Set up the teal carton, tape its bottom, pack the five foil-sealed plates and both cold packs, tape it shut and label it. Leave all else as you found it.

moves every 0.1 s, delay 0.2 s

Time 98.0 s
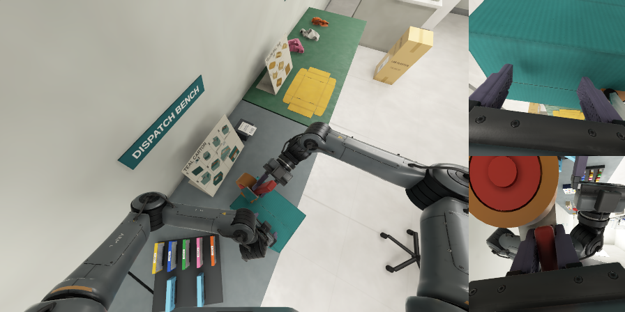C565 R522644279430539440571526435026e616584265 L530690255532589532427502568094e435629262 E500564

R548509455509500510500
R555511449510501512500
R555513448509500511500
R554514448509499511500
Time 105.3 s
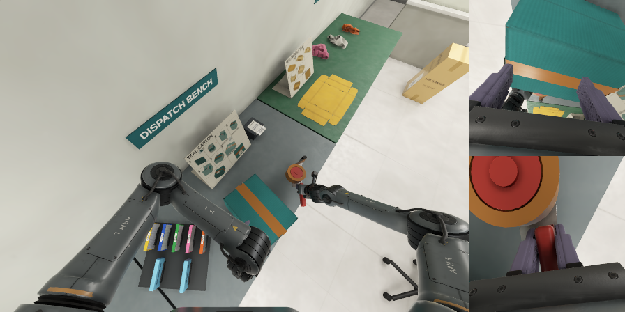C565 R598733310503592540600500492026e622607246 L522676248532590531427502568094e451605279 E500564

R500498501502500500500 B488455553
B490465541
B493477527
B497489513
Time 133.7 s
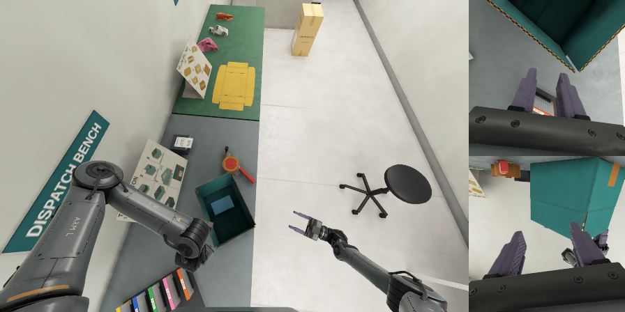C565 R573719264410507542461526412064e615633207 L466694230504600503585498447031e407605274 E500564

L481519447492478498500e443523438
L482518450493480499500e440513431
L482516454494482500500e447501433
L482514457495483500500e459494443
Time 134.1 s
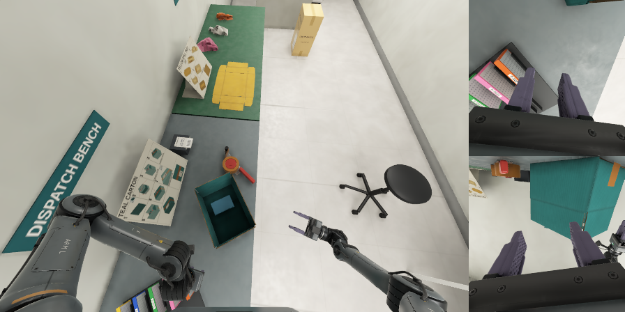C565 R573719264410507542461526412064e615633207 L458703206507599492598492482036e384617248 E500564

L482514459496484500504e470493450
L481514459497484500500e478495452
L478514457498483501500e484497451
L475514453499483502500e489498448
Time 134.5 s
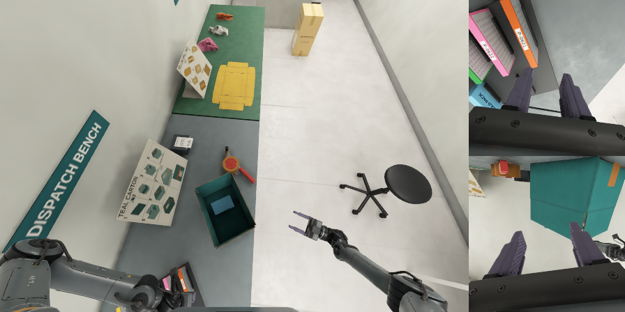C565 R573719264410507542461526412064e615633207 L450709186508599486599493509040e370615224 E500564

L474514450500483502500e493497446
L472513449502483503500e497498452
L470511449503483504503e502502462
L470510449504485504500e505503464
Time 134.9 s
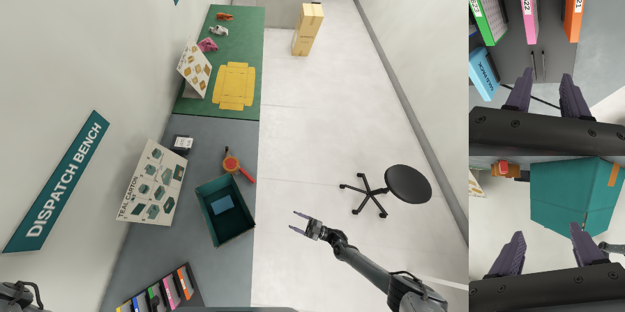C565 R573719263410507542461526412064e615633207 L438715164508599486594498535040e366614202 E500564

L469510450505488504500e508504464
L468508449506496504500
L469507451507504504500
L480505468505505503500
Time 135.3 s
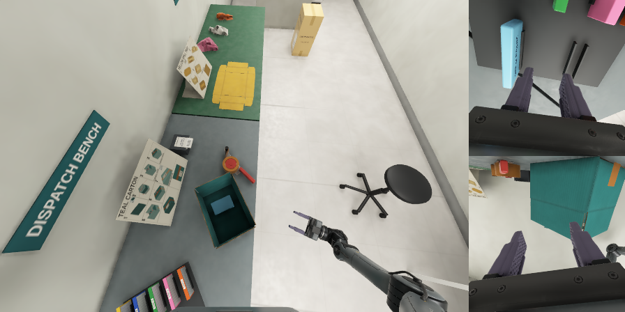C565 R573719264410507542461526412064e615633207 L423720141504600494585500553043e369616187 E500564

L493502488
L499501501501500501500
hold
hold
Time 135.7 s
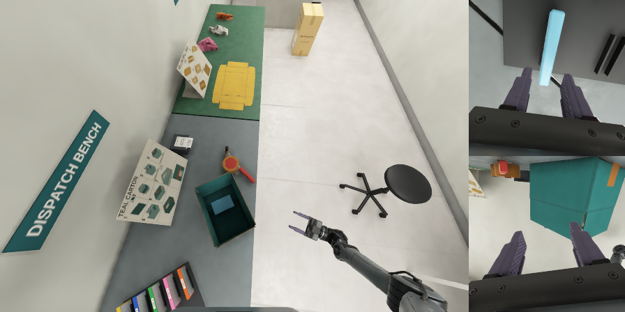C565 R573719264410507542461526412064e615633207 L416721130500600500587500549043e373618181 E500564

hold
hold
hold
L500512500
L500523500500501500500
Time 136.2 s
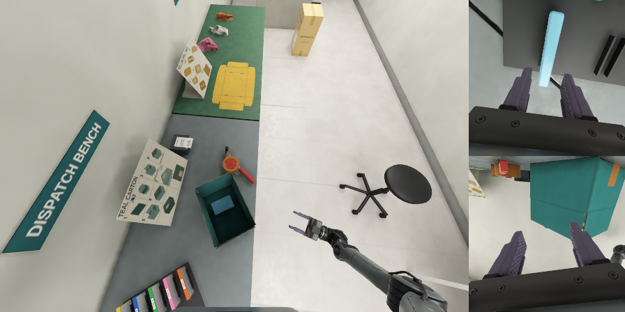C565 R573719264410507542461526412064e615633207 L416721130500600500587500549043e373618181 E500564

L500527500
L500526499
L499521500
L500514500499500500497
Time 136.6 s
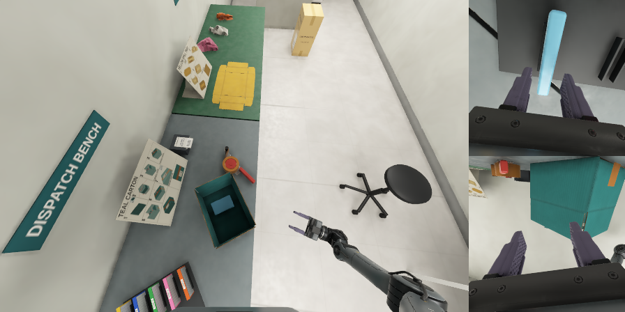C565 R573719264410507542461526412064e615633207 L416731130500600500588500548043e377622180 E500564

L500507500
L500502500500500500500
L500500500
L500500500500500500497
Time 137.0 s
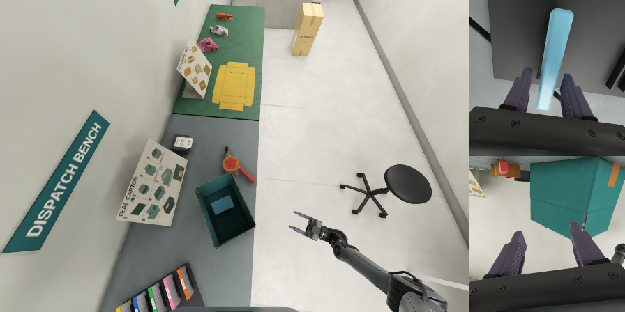C565 R573719264410507542461526412064e615633207 L416736130500600500588500548040e378624180 E500564

L500500500
L500500500500500500497
hold
L500500500500500500497
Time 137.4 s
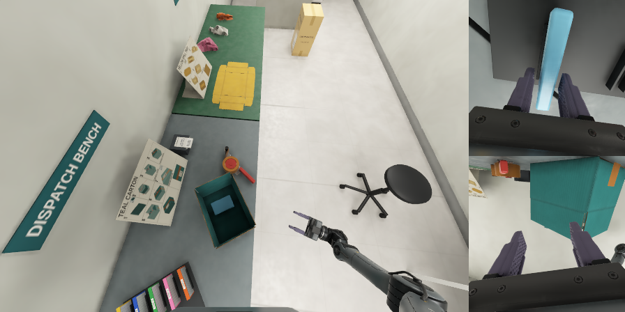C565 R573719264410507542461526412064e615633207 L416736130500600500588500548034e378624180 E500564

hold
L500500500500500500497
hold
L500500500500500500497
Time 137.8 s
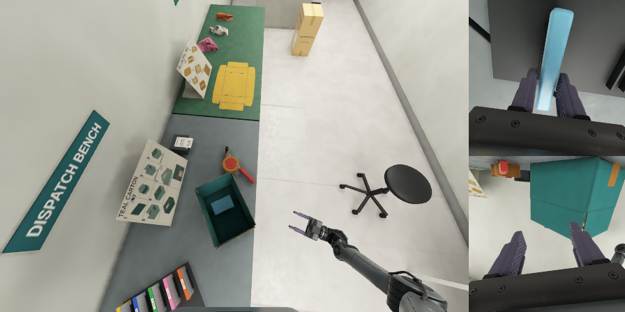C565 R573719264410507542461526412064e615633207 L416736130500600500588500548028e378624180 E500564

hold
L500499500500500500497
hold
L500500500500500500497
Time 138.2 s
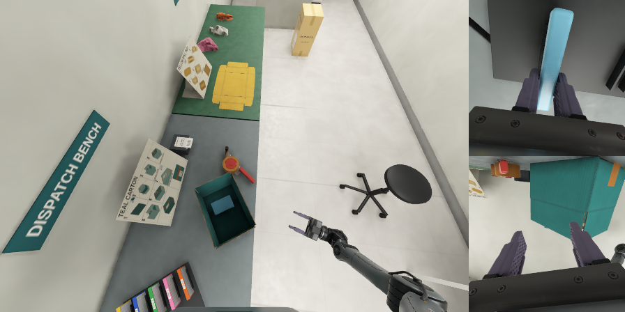C565 R573719264410507542461526412064e615633207 L416736130500600500588500548022e378624180 E500564

hold
L500500500500500500497
hold
L500499500
L500490500
L502477499e492493504
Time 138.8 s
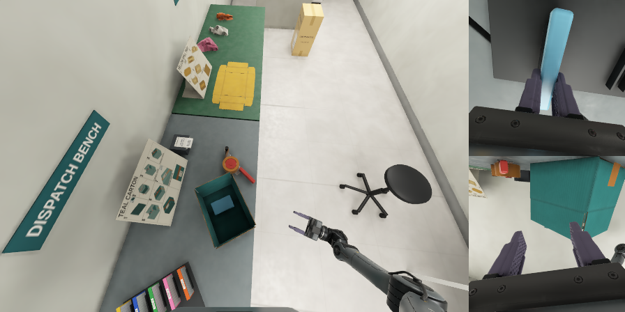C565 R573719264410507542461526412064e615633207 L416736130500600500588500548020e378624180 E500564

L513463493497497497500e489489504
L526454490494494494500e487486503
L536453494492492493500e486482499
L542459505492492492500e487483501
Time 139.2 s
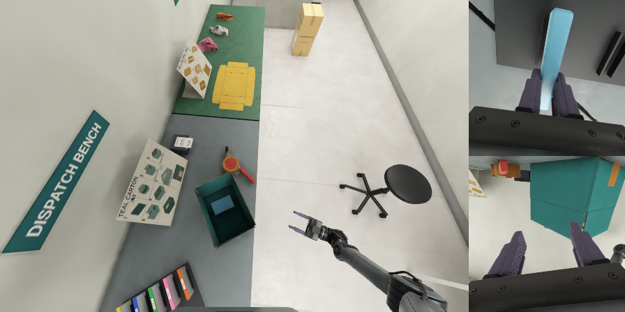C565 R573719264410507542461526412064e615633207 L424718127506600493585499553020e373619182 E500564

L546472520492498491500
L548485532493505490500
L547492540494512488500
L546493541495517485500
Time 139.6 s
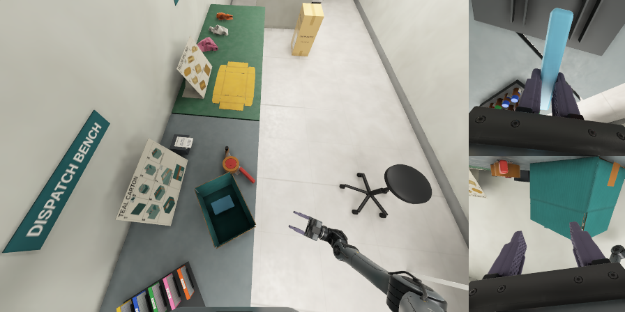C565 R573719264410507542461526412064e615633207 L442708135517597483583495555020e369615186 E500564

L541493544496519484500
L537491545496519484500
L533488548497521484500
L530486551498522483500
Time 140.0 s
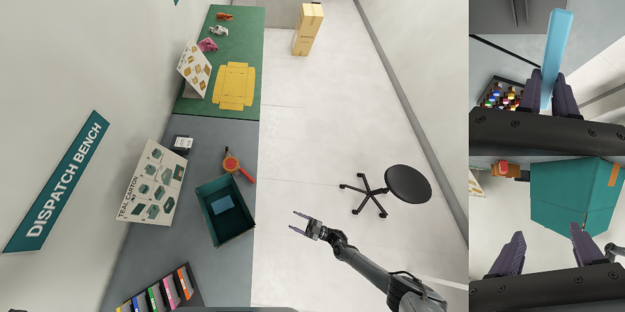C565 R573719264410507542461526412064e615633207 L461705154533589469592477531020e368616201 E500564

L525484554500523483500
L520482554501523484500e514506551
L516481555503523486500
L514480556505523487500
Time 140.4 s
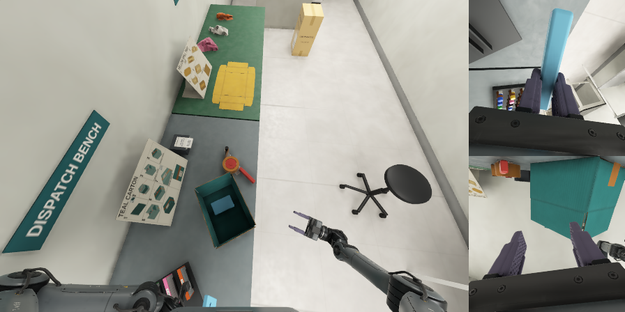C565 R573719264410507542461526412064e615633207 L473697177541580456589454499020e372619221 E500564

L512479556507523488500
L511478556508524489500
L511478556510524491500
L511480557511523492500
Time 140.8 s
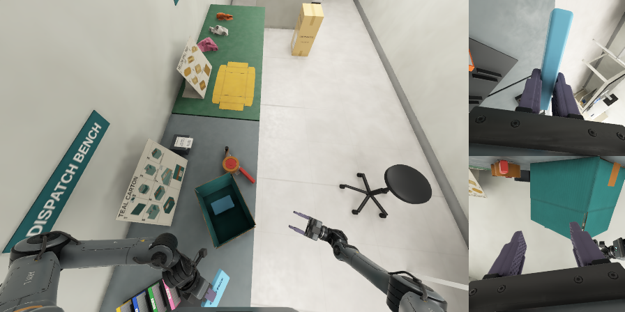C565 R573719264410507542461526412064e615633207 L479686205537577449569440460020e380617241 E500564

L511483558512522494500e527480548
L511485560513520497500e530476548
L511487561513515501500e531474543
L512489560513509504500e532467541
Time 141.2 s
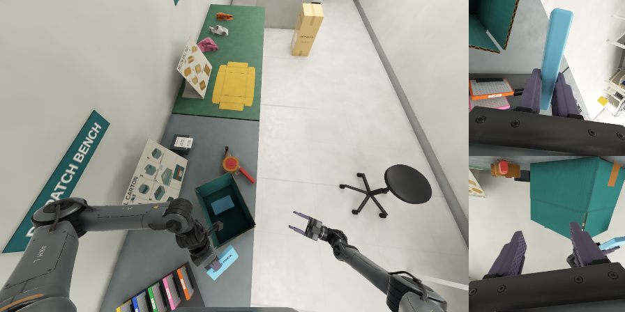C565 R573719264410507542461526412064e615633207 L483680228528583452549445433020e392609262 E500564

L511498561515507507500e535465538
L508509559517507508500e537467532
L503528542516507507500e532483520
L497546522514505506500
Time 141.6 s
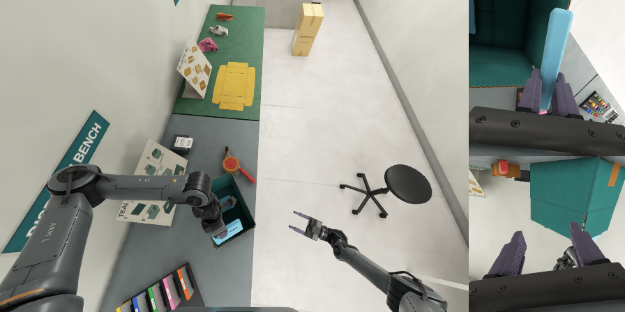C565 R573719264410507542461526412064e615633207 L488679254515594470543466416020e408595278 E500564

L499557503509503504500
L503560493e512539487
L505561488
L504561486
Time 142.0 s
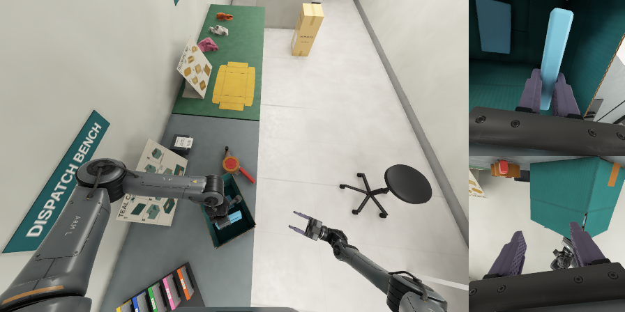C565 R573718264410507542461526412064e615632207 L489706259507598482540481410020e417604278 E500564

L505561486
L505558486
L503540490
L501520495
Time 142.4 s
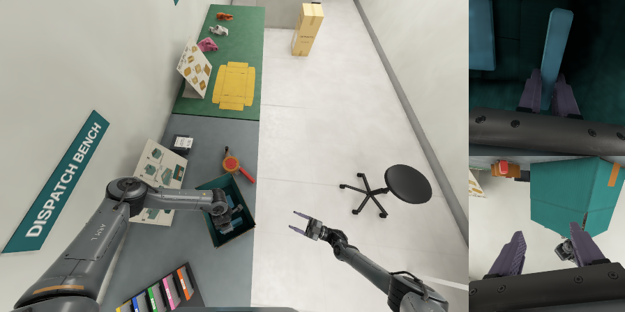C565 R573718264410507542461526412064e615632207 L491729254507598482540481410020e424619270 E500564

L500509500
L500506499500500499506
L500503499
hold
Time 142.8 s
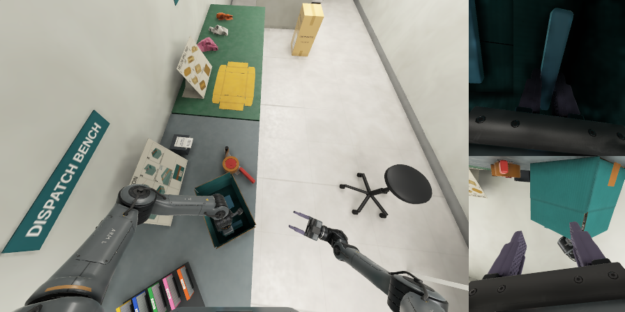C565 R573718264410507542461526412064e615632207 L491735253508598483540481410020e426622268 E500564

hold
hold
hold
L499476504500498500500
L499451508501496499500
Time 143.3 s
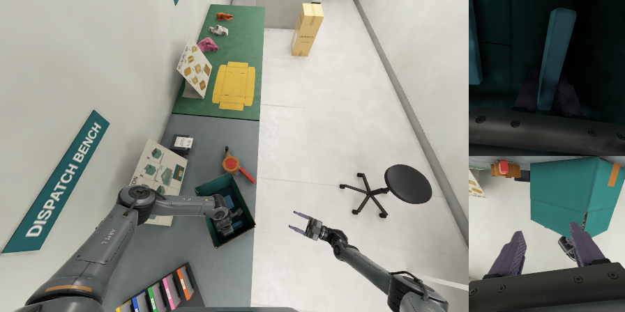C565 R573718264410507542461526412064e615632207 L491736253508598483540481410026e426622268 E500564

L500442511501493498500
L502442509501491497500
L502442508500491497500
L500442507499491497500
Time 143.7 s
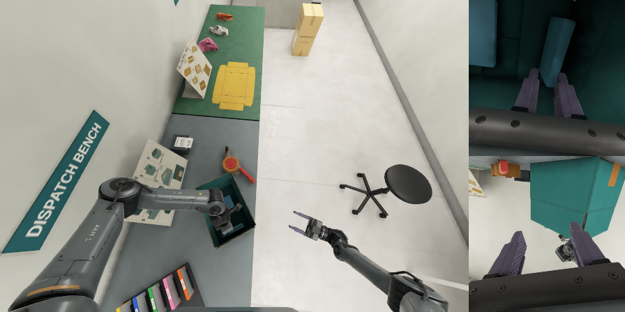C565 R573718264410507542461526412064e615632207 L491709257513598485549481415026e416612273 E500564

L495445499498489498500e479474506
L487451487497485500504e477478501
L479468473495479501500e472490491
L473487461494473503507e469502483
